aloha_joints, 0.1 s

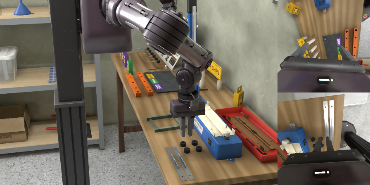R joints 89 81 -124 131 -61 -22 44, 275 -300 107, 1 1 -100, -100 1 -1, 15. L joints 134 79 -131 126 -74 4 -150, 411 303 281, 19 -11 -98, -94 27 -22, 110. Torso joints 789. Base. Camera -105 -1372 726, 18 91 -38, 98 -20 -1
[2.336, 1.370, -2.294, 2.204, -1.296, 0.066, -2.616, 1.00, 1.553, 1.419, -2.165, 2.283, -1.073, -0.390, 0.772, 0.13, 0.789, 0.000, 0.000, 0.000]

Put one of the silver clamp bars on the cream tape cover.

[2.332, 1.364, -2.295, 2.198, -1.292, 0.067, -2.617, 1.00, 1.473, 1.460, -2.208, 2.227, -0.950, -0.432, 0.640, 0.13, 0.789, 0.000, 0.000, 0.000]
